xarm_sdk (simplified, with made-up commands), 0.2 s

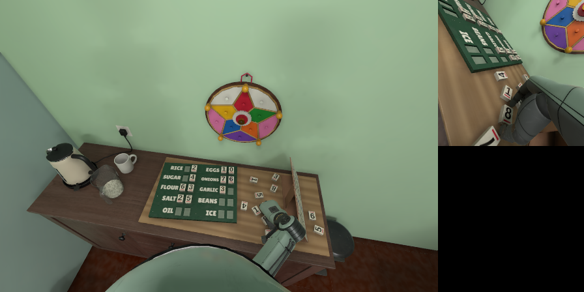R 384 -341 36, 1 -14 -99, 100 2 1, 30, tips 20 23 149, 20 90 150, 8 53 89, -13 48 79. Base. Head -16 49. Camera 105 -22 968, 63 -19 -75, -28 -96 0
arm.set_servo_cartesian([383.7, -341.4, 35.7, 179.6, 8.1, 91.4])
arm.set_gripper_position(221)
arm.move_thumb(19.8, 22.6, 148.5)
arm.move_index(19.5, 90.5, 150.1)
arm.move_middle(8.3, 52.7, 89.5)
arm.move_ring(-13.3, 48.3, 79.2)
base.move(0.0, 0.0, 0.0)
head.move(-16.4, 48.7)

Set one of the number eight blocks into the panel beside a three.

arm.set_servo_cartesian([383.6, -341.4, 35.3, 179.6, 8.1, 91.4])
arm.set_gripper_position(202)
arm.move_thumb(19.8, 25.6, 148.5)
arm.move_index(19.5, 87.0, 150.1)
arm.move_middle(8.3, 52.8, 89.7)
arm.move_ring(-13.3, 48.4, 79.1)
